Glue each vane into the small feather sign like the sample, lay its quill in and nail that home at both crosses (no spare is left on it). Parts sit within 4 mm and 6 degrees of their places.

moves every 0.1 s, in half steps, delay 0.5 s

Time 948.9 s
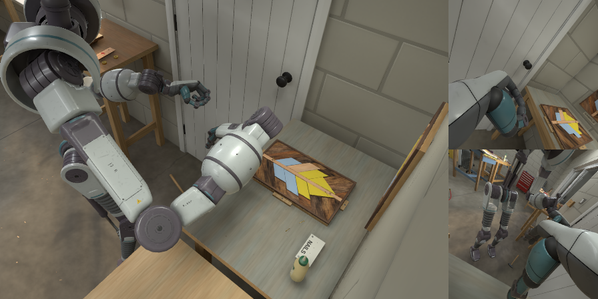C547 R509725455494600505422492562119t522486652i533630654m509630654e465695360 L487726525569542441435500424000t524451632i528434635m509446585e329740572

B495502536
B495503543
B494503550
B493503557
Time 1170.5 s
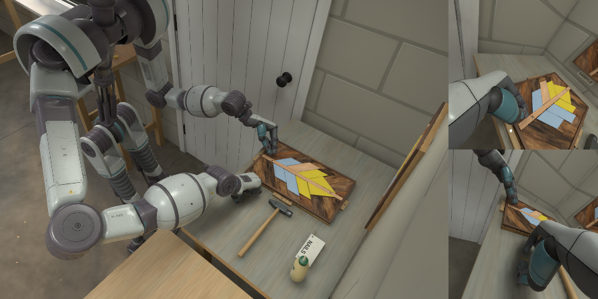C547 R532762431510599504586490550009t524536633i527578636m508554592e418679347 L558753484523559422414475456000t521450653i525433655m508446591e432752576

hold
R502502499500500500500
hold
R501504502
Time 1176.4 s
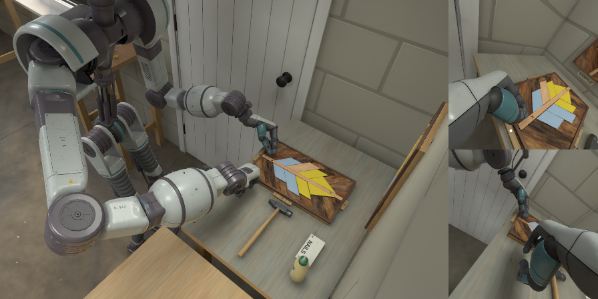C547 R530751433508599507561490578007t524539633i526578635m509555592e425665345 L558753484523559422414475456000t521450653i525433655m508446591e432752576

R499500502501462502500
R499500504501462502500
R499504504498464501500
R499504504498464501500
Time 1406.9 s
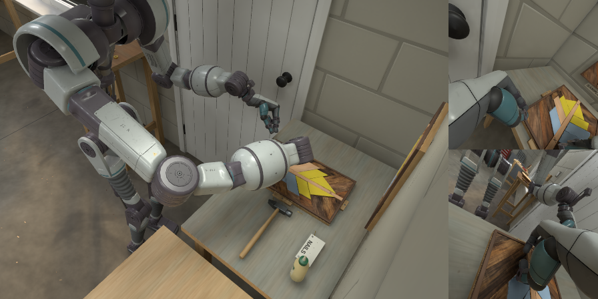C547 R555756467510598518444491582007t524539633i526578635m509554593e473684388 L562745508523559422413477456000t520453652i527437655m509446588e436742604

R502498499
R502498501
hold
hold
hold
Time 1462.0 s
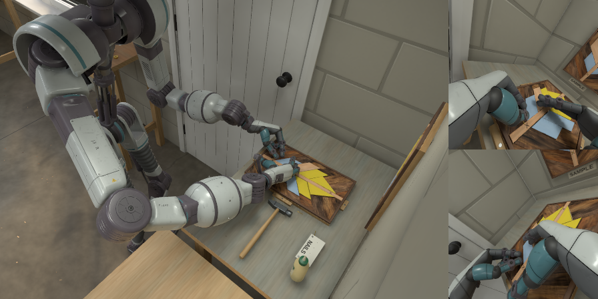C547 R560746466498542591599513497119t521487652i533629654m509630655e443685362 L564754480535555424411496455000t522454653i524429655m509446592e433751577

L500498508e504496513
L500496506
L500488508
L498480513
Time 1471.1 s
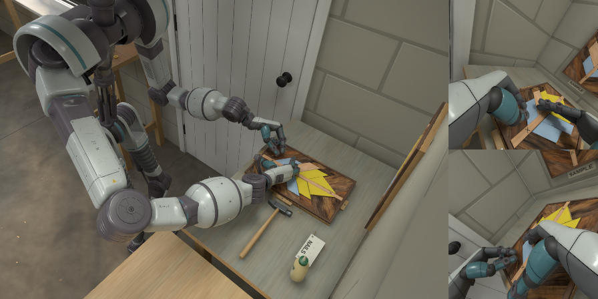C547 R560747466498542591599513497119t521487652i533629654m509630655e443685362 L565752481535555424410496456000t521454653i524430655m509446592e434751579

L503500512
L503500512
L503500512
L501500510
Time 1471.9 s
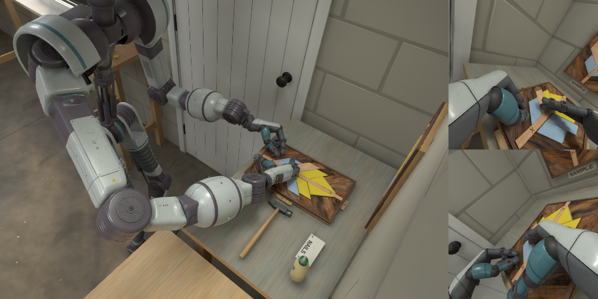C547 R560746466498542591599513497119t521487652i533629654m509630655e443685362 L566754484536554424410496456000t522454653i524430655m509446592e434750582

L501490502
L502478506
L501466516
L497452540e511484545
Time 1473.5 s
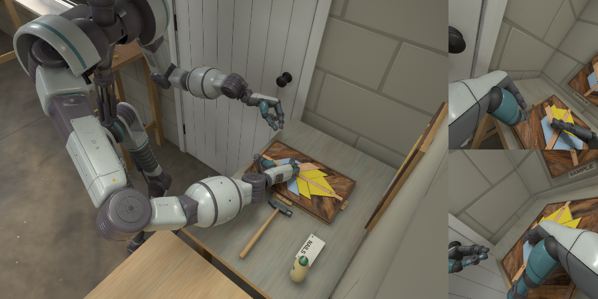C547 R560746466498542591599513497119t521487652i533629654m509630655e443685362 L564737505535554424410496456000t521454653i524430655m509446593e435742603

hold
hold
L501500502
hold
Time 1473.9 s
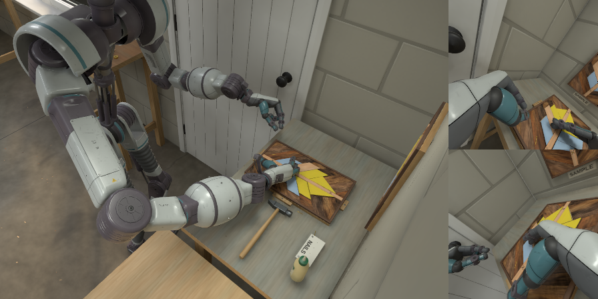C547 R560746466498542591599513497119t521487652i533629654m509630655e443685362 L564737505536554424410496456000t521454653i524430655m509446592e435742603

hold
hold
hold
hold
hold
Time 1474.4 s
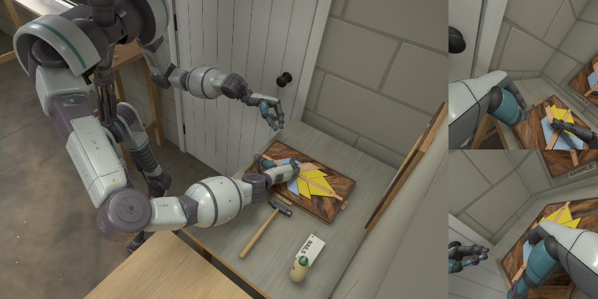C547 R560746466498542591599513497119t521487652i533629654m509630655e443685362 L564737505536554424410496456000t521454653i524430655m509446593e435742603

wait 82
R503474491 L484508517t500502500i500498500
R506444479 L470516538t500506500i499495500
R509418468 L454520555t500509500i499492500
R507412467e500432471 L445524567t500510500i499490500e423462556
R508424472e501440477 L443526569t500511500i499489500e420456559
R506444479e499458484 L447526566t500511500i499489500e424454552
R503474491 L457522552t500511500i498489500e439462539
L471514536t500511500i498489500e458472527
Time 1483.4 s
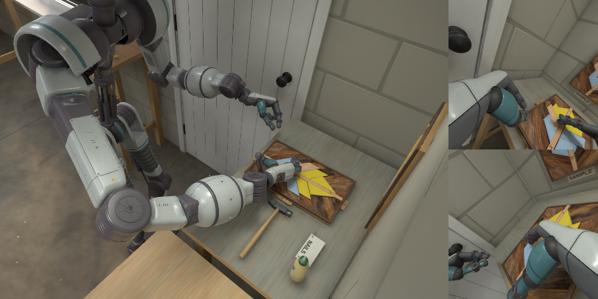C547 R562739463498542591599513496119t521486652i533629654m509630655e443678358 L560739510536555424410497456001t521457653i524427655m509446593e426739609

L487508519t500511500i499489500e479486513
Lt500512500i500489500e494496502
Lt500512500i500489500
Lt500511500i500489500
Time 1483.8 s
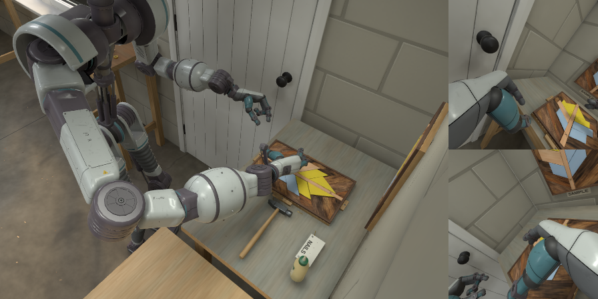C547 R563724458498542591599513496119t521486652i533629654m509630655e443668354 L548745525536555424410497456021t521471653i523413655m509446593e410730620

Lt500511500i500489500
Lt500511500i500490500
Lt500511500i500490500
L499500498t500511500i500490500
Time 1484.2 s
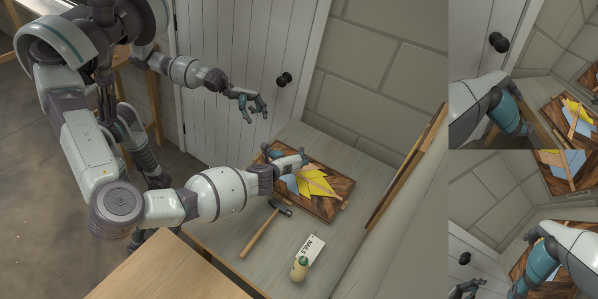C547 R563724457498542591599513497119t521486652i533629654m509630655e443668354 L545746528536554424410497456042t521485653i521399655m509446593e407728621

Lt500511499i500490499
Lt500509498i500492498
hold
hold
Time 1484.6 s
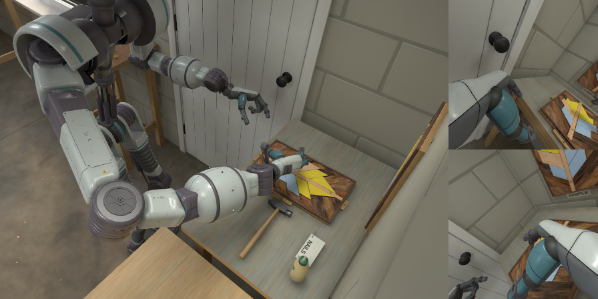C547 R563724457498542591599513497119t521486652i533629654m509630655e443668354 L545746528536554424410497456064t521499653i521384655m509446593e407728621

hold
Ri497500500m499485500
Ri493500499m497452488
Ri491500499m498432459
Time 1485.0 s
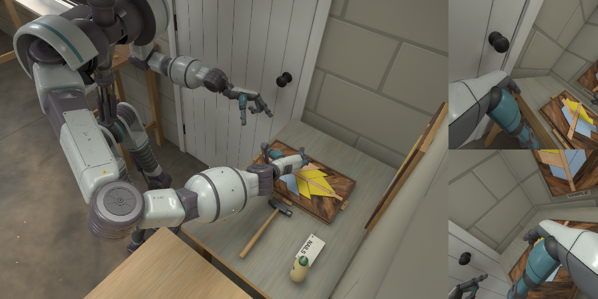C547 R563724457498542591599513497119t521486652i533629654m509630655e443668354 L545746528536554424410497456082t521512652i521373654m509446593e407728621

Ri492501499m501446442
Rm502475455
hold
Rm500499494
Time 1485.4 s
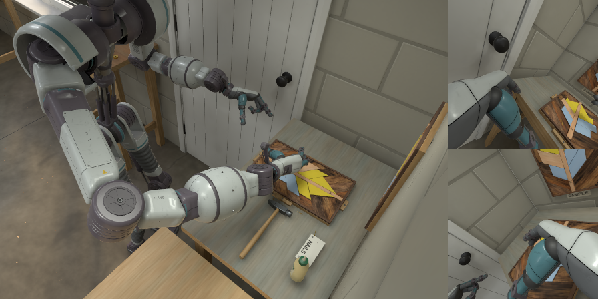C547 R563724457498542591599513497111t521487652i530629654m508608653e443668354 L545746528536554424410497456084t521514652i521372653m509446593e407728621

hold
hold
hold
hold
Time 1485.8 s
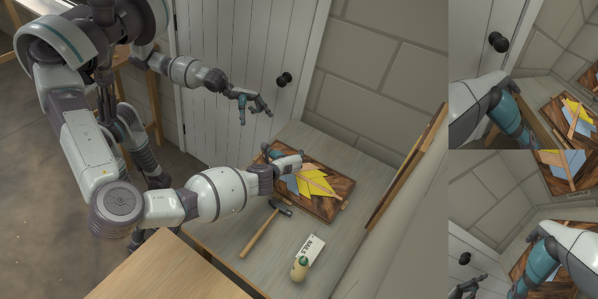C547 R563724457498542591599513497085t522486652i522629653m509554595e443668354 L545746528536554424410497456084t521514652i521372653m509446593e407728621

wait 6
Rt500507502i500499501 Lt500493502i500502501
Rt500511502i500495502 Lt500489502i500505502
Rt500513501i499493501 Lt500487501i500508501
Rt500512500i499491501 Lt500488500i500510500
Rt500510500i500490501 Lt500490500i500509500
Rt500510500i500490500 Lt500490500
Rt500509498i500490500 Lt500491498i500506499
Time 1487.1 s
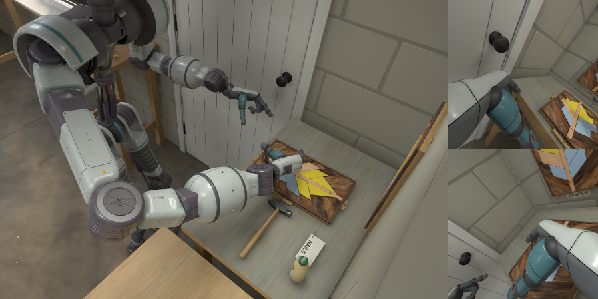C547 R563724457498542591599513497078t522492653i522627653m508554593e443668354 L545746528536554424410497456077t521508653i521374654m509446593e407728621

Rt501510492i500490500 Lt501490492i500508499
Rt502511484i500490494 Lt502489485i500509496
Rt502510482i501489488 Lt503490482i501509490
Rt501506488i502491484 Lt502494488i502509486
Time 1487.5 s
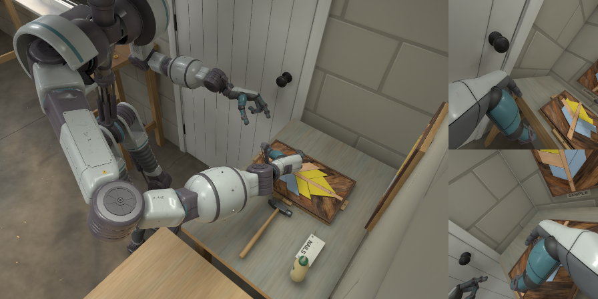C547 R563724457498542591599513497057t522507653i522614655m508554593e443668354 L545746528536554424410497456056t521493653i521387655m509446593e407728621

Rt501506495i503492487 Lt501494495i503508485
Rt500508499i502492493 Lt500492499i502508491
Rt500510499i502491497 Lt500490500i502509496
Rt500506500i501491499 Li501510499
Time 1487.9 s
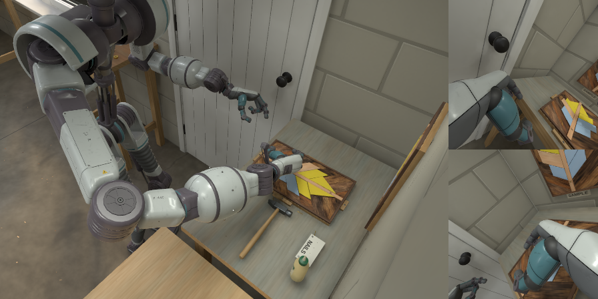C547 R563724457498542591599513497034t524522638i522599648m508554593e443668354 L545746528536554424410497456035t524478639i522400650m509446593e407728621

Rt500503500i501490500 Lt500497500i501510500
Rt500504500i500495500 Lt500498499
Rt500506500i501495500 Lt500495499i501505500
Rt500501500i500499500 Li500502500
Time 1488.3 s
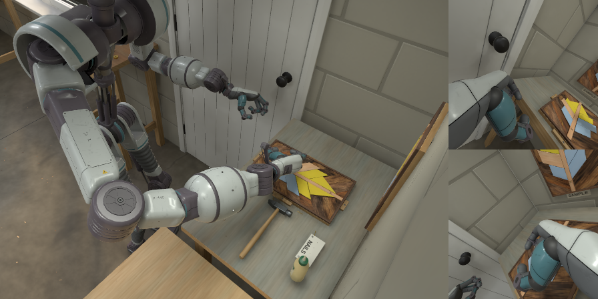C547 R563724457498542591599513497019t524531633i525588636m508554593e443668354 L545746528536554424410497456020t524469634i525411636m509446593e407728621

Rt500497499i500496499m500500498 Lt500499499i501506498m500500499
Rt500498500i500498500m500501500 Lt500503500i500501500m500500501
Rt500503500i500497500m500500501 Lt500500501i500502500m500500501
Rm500500501 Lt500497501i500500501
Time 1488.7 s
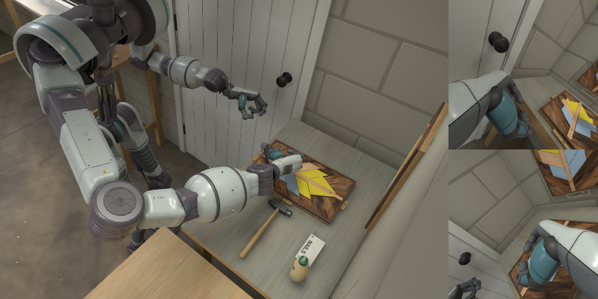C547 R563724457498542591599513497009t524537633i526579635m508554593e443668354 L545746528536554424410497456010t524464633i526421636m509446593e407728621

Rt500505500i500499500 Lt500496500
Rt500501499i500498499 Lt500495498i501505498m500500499
Rt500499500i500499500 Lt501489495i502511495m500500496
Rt500499500 Lt500499500i500499500m500499500
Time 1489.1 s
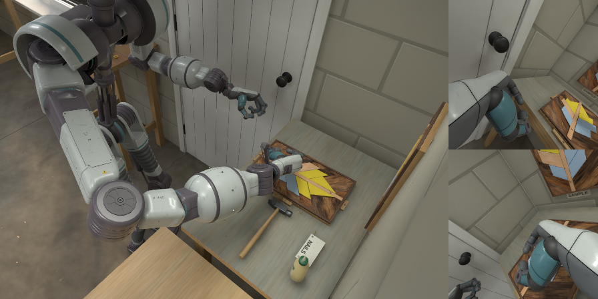C547 R563724457498542591599513497008t524536633i526576635m508554593e443668354 L545746528536554424410497456008t524463633i526424635m509446593e407728621

Rt500502500i500498500m500500499 Lm500500501
Ri500501500m501500500
Rt500502500m500500501
Rm500500501
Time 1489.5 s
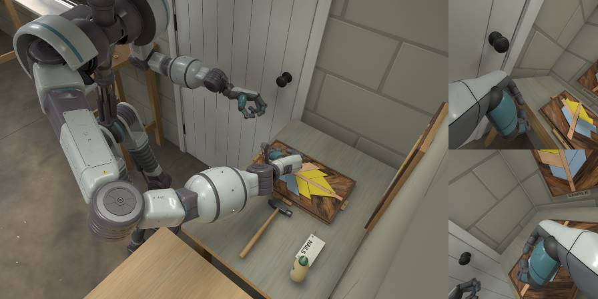C547 R563724457498542591599513497004t524540633i527574635m508554593e443668354 L545746528536554424410497456000t525456631i528430633m509446592e407728621

hold
R501500502
R499500511501498502500
R498500521502496506500
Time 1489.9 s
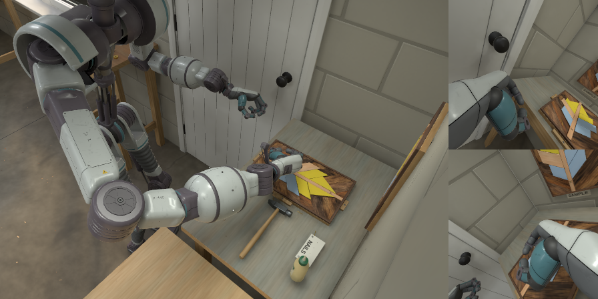C547 R563724457498542591599513497003t524541633i527575635m509554593e443668354 L545746528536554424410497456002t524458633i527425635m509446593e407728621

R497500532501492510500e522496512
R496500543500488515500e530494518
R495500554499488517500e538492522
R491502561496486520500e545488526
R488506566495484525500e551484531
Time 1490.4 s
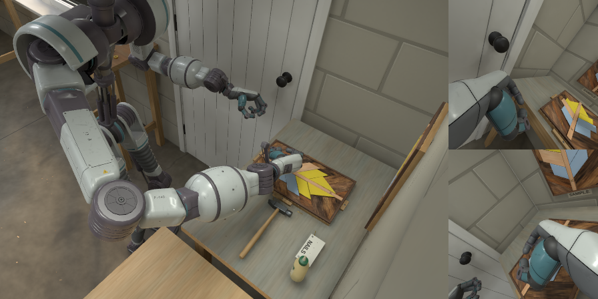C547 R563724460496541591599515498003t524541633i527575635m509554593e444668355 L545746528536555424410497456002t524458633i527425635m509446593e407728621

R488506570492484528500e557480537
R488508570486486531500e561478542
R486512571481488533500e564474548
R485516569475490535500e568470553
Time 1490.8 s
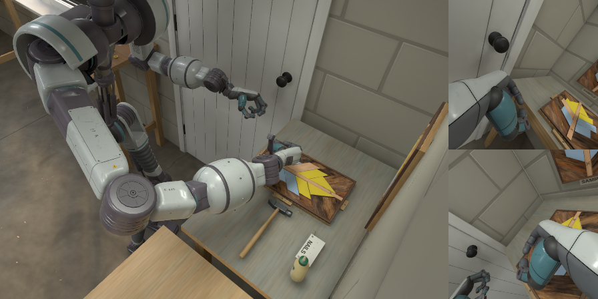C547 R560724470482541590596527507003t524541633i527575635m509554593e452667360 L545746528536555424410497456002t524458633i527425635m509446593e407728621

R487518562470494534500e569468557
R489520555464498534500e567466564
R491522547457502532500e566462568
R496522537453508531500e565460572
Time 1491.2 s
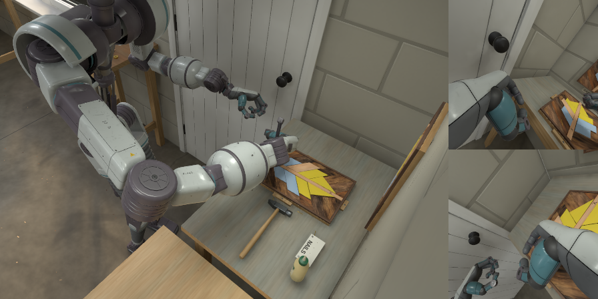C547 R556726485464542583586549512003t524541633i527575635m509554593e464663369 L545746528536555424410497456002t524458633i527425635m509446593e407728621

R501528525450514527500e562464575
R506524513447520524500e556466577
R509520502444526521500e551466579
R512518490441532518500e547470580 L500500500
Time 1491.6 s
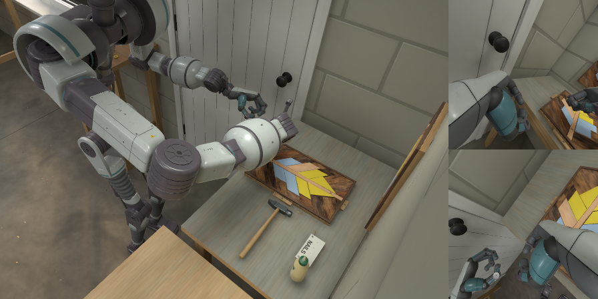C547 R553731496451551571571570498003t524541633i527575635m509554593e478656382 L545746528536554424410497456002t524458633i527425635m509446593e407728621

R514512483439534514500e542474579
R516504476440536508500e536478579
R517496472440538503500e530480574
R516488470444538500500e527480571
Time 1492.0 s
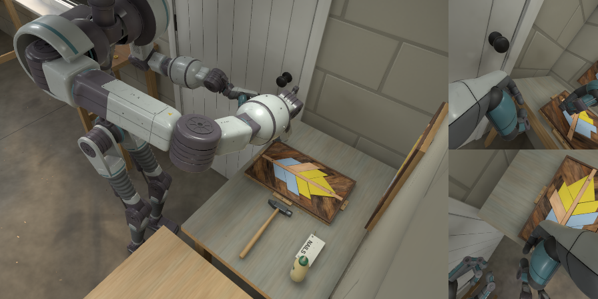C547 R554737499450566556554574460003t524541633i527575635m509554593e490649398 L545746528536554424410497456002t524458633i527425635m509446593e407728621

R512486471447536497500e524486568
R513476473450532492500e519486563
R514470477453530489500e516488560
R511470482459526489500e514490554
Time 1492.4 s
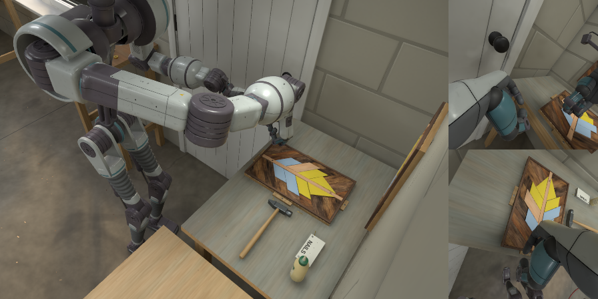C547 R558739493459583537532551420003t524541633i527575635m509554593e497644413 L545746528536554424410497456002t524458633i527425635m509446593e407728621

R508472485464522490500e512492547
R507472488469518488500e508494539
R504478493474514491500e505496532
R504482493481510493500e505496524
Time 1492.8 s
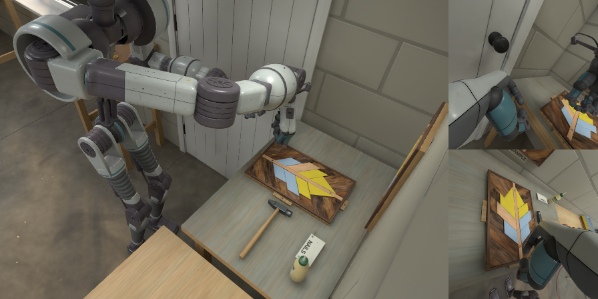C547 R562734486471595513511517402003t524541633i527575635m509554593e501641426 L545746528536554424410497456002t524458633i527425635m509446593e407728621

R501490498488506495500
R502492499495504497500
hold
hold
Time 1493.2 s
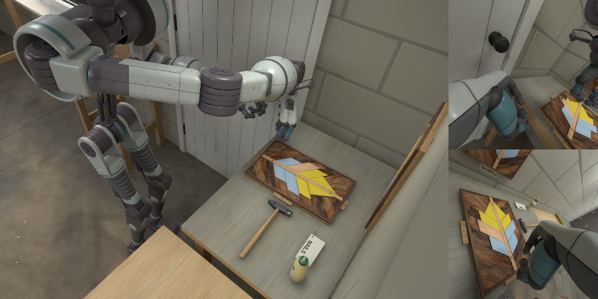C547 R564728483480598495497494400003t524541633i527575635m509554593e503640434 L545746528536554424410497456002t524458633i527425635m509446593e407728621

hold
hold
R500530500e498540499
R500564500e493584498
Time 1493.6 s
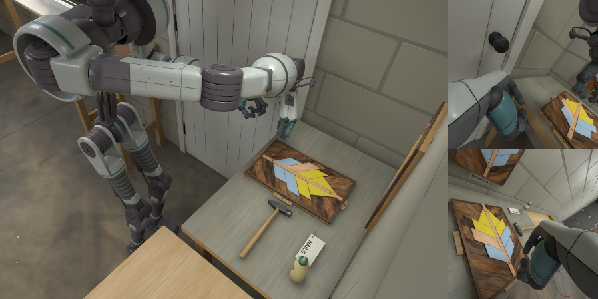C547 R564727482482598490493489401003t524541633i527575635m509554593e503640436 L545746528536554424410497456002t524458633i527425635m509446593e407728621

R499592498e488612502
R501594498e484606509
R500578500e483584511
R499558502e486560510
R498542501e490542509
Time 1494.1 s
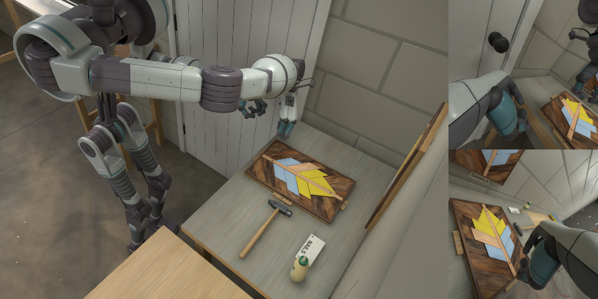C547 R564731482482598491493489401003t524541633i527575635m509554593e502648436 L545746528536554424410497456002t524458633i527425635m509446593e407728621

R498534501
R500518500
hold
hold
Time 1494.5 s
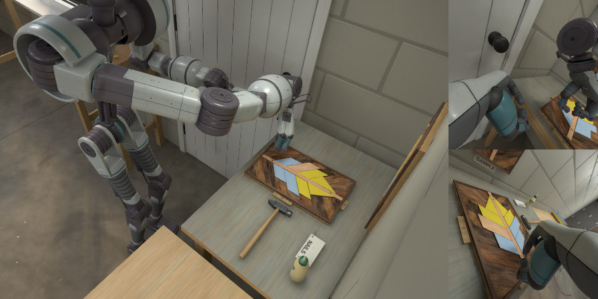C547 R564748482481598491493489401003t524541633i527575635m509554593e499666438 L545746528536555424410497456002t524458633i527425635m509446593e407728621

R500500500
hold
R499506496
R496512495e494518495
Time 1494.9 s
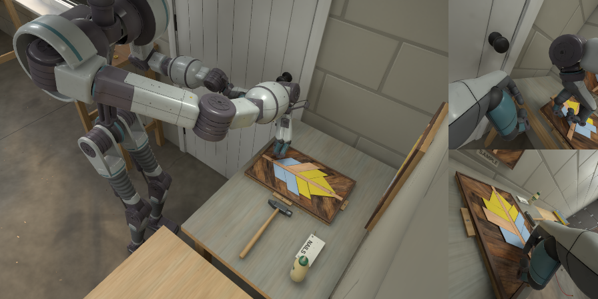C547 R564754482482598491493489401003t524541633i527575635m509554593e498670439 L545746528536554424410497456002t524458633i527425635m509446593e407728621

R497512497e493522498
R499510498
R500508500
R500508500
R500504500
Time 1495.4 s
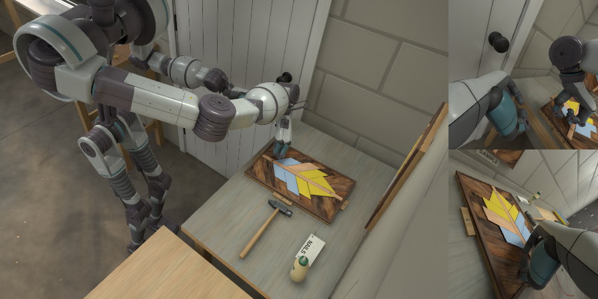C547 R564755482482598491493489401003t524541633i527575635m509554593e498671439 L545746528536554424410497456002t524458633i527425635m509446593e407728621

hold
Rt500499501
hold
hold
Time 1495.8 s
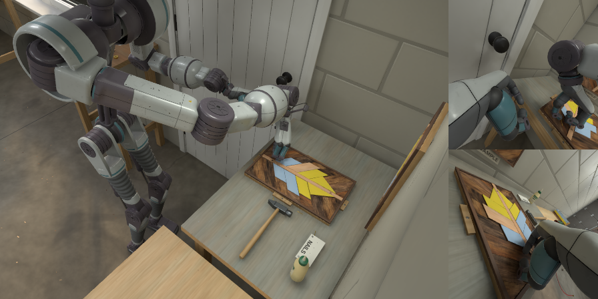C547 R564757481482598491493489401002t524542632i527575635m509554593e497673439 L545746528536554424410497456002t524458633i527425635m509446593e407728621

R500504500
Rt500500501i500498500
Rt500504501i500495500
hold
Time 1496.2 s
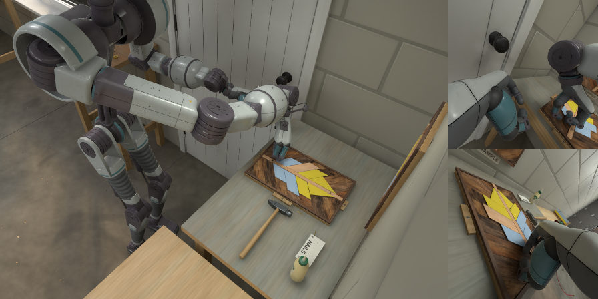C547 R564757481482598491493489401002t524542632i527575635m509554593e497673439 L545746528536554424410497456002t524458633i527425635m509446593e407728621

Ri500495500
R499506498t500503500i500496500
Rt500503500i500496500
Ri500496501
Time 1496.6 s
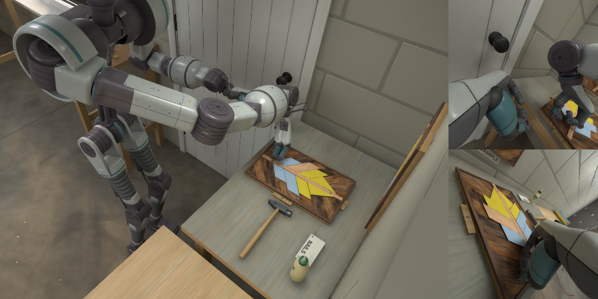C547 R564757482482598491493489401000t524543633i527573635m509554593e497673439 L545746528536554424410497456002t524458633i527425635m509446593e407728621

Rt500503501
Rt500500501i500500501
Rt500501499i500499499m500500499
Rt501502498i501498499m500499496
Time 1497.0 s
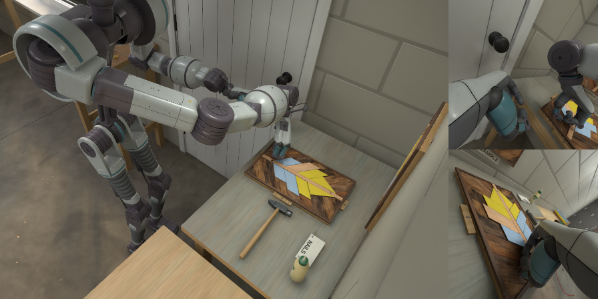C547 R564757481482598491493489401000t524548633i527568635m509554593e497673439 L545746528536554424410497456002t524458633i527425635m509446593e407728621

hold
Rm500500496
Rm500500496
hold
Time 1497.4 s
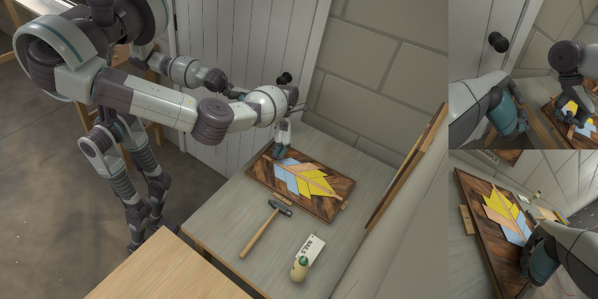C547 R564757481482598491493489401000t524549633i528567635m509554593e497673439 L545746528536555424410497456002t524458633i527425635m509446593e407728621

Rm500500496
hold
Rm500500496
R501504502
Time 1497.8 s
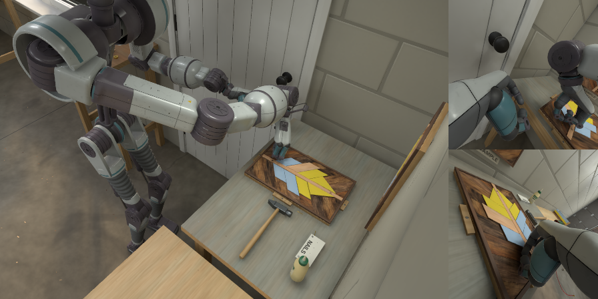C547 R564757481482598491493489401000t524549633i528567634m509554588e497674439 L545746528536554424410497456002t524458633i527425635m509446593e407728621

R501502502m500501498
hold
hold
R501500502
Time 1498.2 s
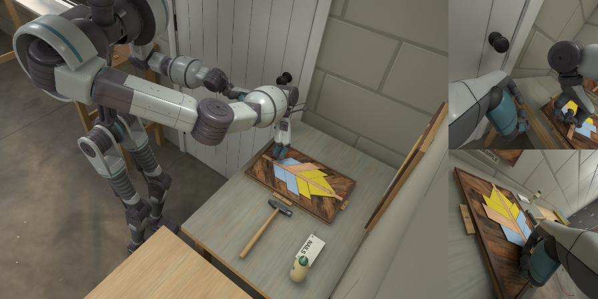C547 R564757481482598491493489401000t524549633i528567634m509554583e497674439 L545746528536554424410497456002t524458633i527425635m509446593e407728621

hold
hold
R500500500
hold
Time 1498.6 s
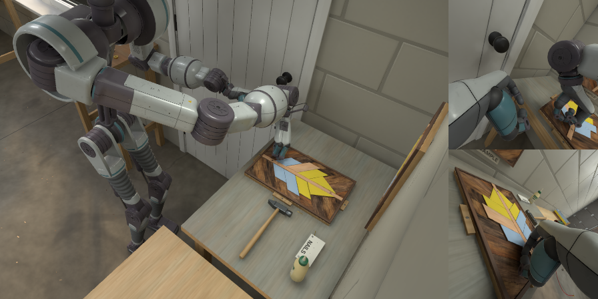C547 R564757481482598491493489401000t524549633i528567635m509555581e497673439 L545746528536554424410497456002t524458633i527425635m509446593e407728621

hold
R500500500
R500498500
R500496500
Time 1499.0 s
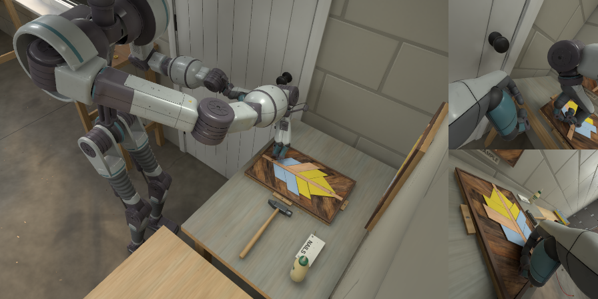C547 R564757482482598491493489401000t524549633i528567635m509555581e497673439 L545746528536554424410497456002t524458633i527425635m509446593e407728621

hold
R500496500
R500494500
R500492500e504488499
R500494500e504488499
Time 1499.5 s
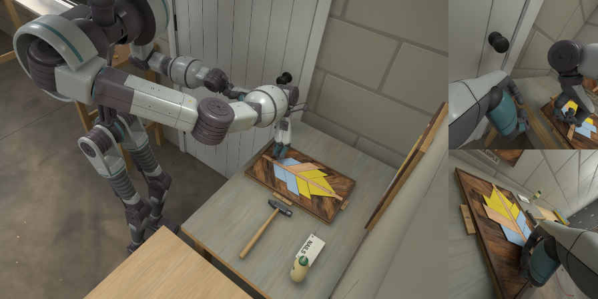C547 R564756481482598491493489401000t524549633i528567635m509555581e497673439 L545746528536554424410497456002t524458633i527425635m509446593e407728621

R500496500
hold
hold
Ri500497498m500501499
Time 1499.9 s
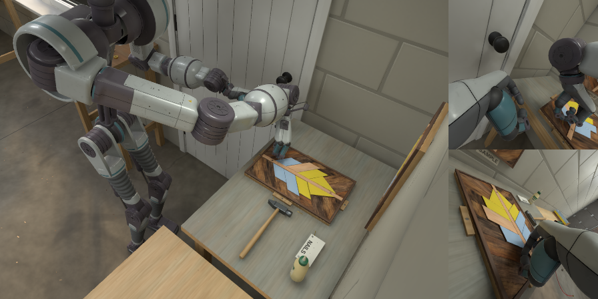C547 R564755481482598491493489401000t524549633i528567635m509555581e497672438 L545746528536554424410497456002t524458633i527425635m509446593e407728621

R500496500
R500478500e507476496
R500460500i500498499e511456488
R501460498507496504500t500503499
